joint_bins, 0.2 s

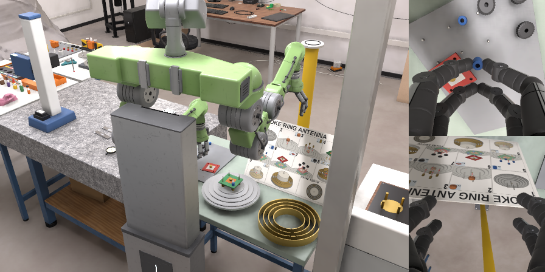R joints 2 24 83 10 109 160 17, 590 -213 344, 0 0 -100, 0 100 0, 100, tips 18 -58 146, 18 58 147, -18 58 147, -18 -58 147. L joints -4 -23 66 58 44 -124 -74, 465 169 74, 1 0 -100, 52 85 0, 9, tips 18 13 146, 18 -12 146, -18 -5 146, -18 8 146. Torso joints 833. Base. Camera -971 -641 1139, 76 41 -50, 47 -88 -2

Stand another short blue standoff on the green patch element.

128 128 128 128 128 128 128 203 128 128 128 128 128 128 128 128 128 128 128 128 110 114 149 132 139 110 147 0 128 128 128 128 128 128 128 128 128 128 128 128 128 128 128 128
